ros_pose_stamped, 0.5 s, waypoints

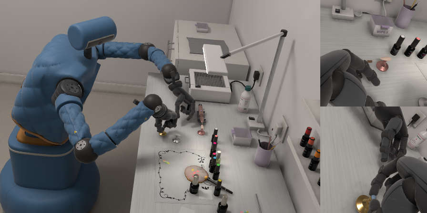R 620 -324 27, 2 5 -100, 64 77 5, 0, tips 17 35 107, 25 55 109, 6 44 70, -13 40 62. L 701 -232 42, -13 -74 -66, -97 -3 23, 16, tips 17 -24 124, 26 -69 125, 6 -44 75, -13 -41 66. Camera 562 -1590 941, 2 85 -53, 100 3 9
right_pose: {position: {x: 0.6201, y: -0.3236, z: 0.0274}, orientation: {x: 0.341, y: 0.940, z: 0.027, w: 0.003}}
right_gripper: {position: 0.0000}
right_thumb: {thumb_x: 0.0170, thumb_y: 0.0349, thumb_z: 0.1070}
right_index: {index_x: 0.0247, index_y: 0.0553, index_z: 0.1086}
right_middle: {middle_x: 0.0056, middle_y: 0.0438, middle_z: 0.0702}
right_ring: {ring_x: -0.0132, ring_y: 0.0404, ring_z: 0.0622}
left_pose: {position: {x: 0.7007, y: -0.2318, z: 0.0418}, orientation: {x: 0.684, y: -0.603, z: 0.212, w: 0.351}}
left_gripper: {position: 0.0157}
left_thumb: {thumb_x: 0.0172, thumb_y: -0.0242, thumb_z: 0.1237}
left_index: {index_x: 0.0255, index_y: -0.0688, index_z: 0.1247}
left_middle: {middle_x: 0.0056, middle_y: -0.0439, middle_z: 0.0746}
left_ring: {ring_x: -0.0131, ring_y: -0.0406, ring_z: 0.0665}

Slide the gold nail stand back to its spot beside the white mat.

right_pose: {position: {x: 0.6180, y: -0.3825, z: 0.0365}, orientation: {x: 0.341, y: 0.940, z: 0.027, w: 0.003}}
right_thumb: {thumb_x: 0.0179, thumb_y: 0.0381, thumb_z: 0.1057}
right_index: {index_x: 0.0247, index_y: 0.0519, index_z: 0.1071}
right_middle: {middle_x: 0.0056, middle_y: 0.0438, middle_z: 0.0658}
right_ring: {ring_x: -0.0132, ring_y: 0.0409, ring_z: 0.0583}
left_pose: {position: {x: 0.7007, y: -0.2318, z: 0.0419}, orientation: {x: 0.684, y: -0.603, z: 0.212, w: 0.351}}
left_thumb: {thumb_x: 0.0169, thumb_y: -0.0237, thumb_z: 0.1234}
left_index: {index_x: 0.0257, index_y: -0.0692, index_z: 0.1249}
left_middle: {middle_x: 0.0056, middle_y: -0.0439, middle_z: 0.0747}
left_ring: {ring_x: -0.0131, ring_y: -0.0406, ring_z: 0.0669}
